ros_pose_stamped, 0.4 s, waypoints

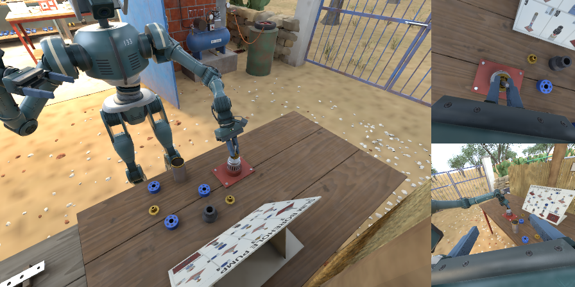R 340 -219 424, 47 84 -25, 88 -48 6, 110. L 656 277 127, 46 3 -89, 10 -99 2, 15. Base. Camera 1112 -87 725, -63 37 -69, 52 86 -1
right_pose: {position: {x: 0.3399, y: -0.2191, z: 0.4241}, orientation: {x: -0.668, y: -0.420, z: -0.540, w: 0.293}}
right_gripper: {position: 0.1100}
left_pose: {position: {x: 0.6557, y: 0.2771, z: 0.1272}, orientation: {x: -0.970, y: -0.051, z: -0.236, w: 0.003}}
left_gripper: {position: 0.0149}
base: {forward: 0.0000, left: 0.0000, turn_left: 0.000}

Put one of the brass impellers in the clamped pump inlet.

right_pose: {position: {x: 0.3427, y: -0.2182, z: 0.4237}, orientation: {x: -0.669, y: -0.420, z: -0.538, w: 0.293}}
left_pose: {position: {x: 0.6558, y: 0.2780, z: 0.1086}, orientation: {x: -0.972, y: -0.054, z: -0.228, w: 0.007}}
left_gripper: {position: 0.0080}
